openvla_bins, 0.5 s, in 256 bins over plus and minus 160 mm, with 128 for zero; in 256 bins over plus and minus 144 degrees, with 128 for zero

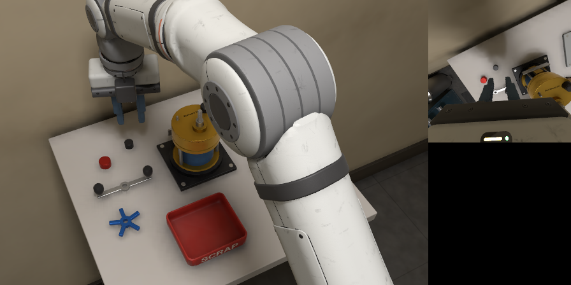R -149 -48 900, -3 64 77, 99 -9 11, 26. Camera 763, 3 -64 -77

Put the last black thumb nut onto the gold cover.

118 142 154 128 120 118 59
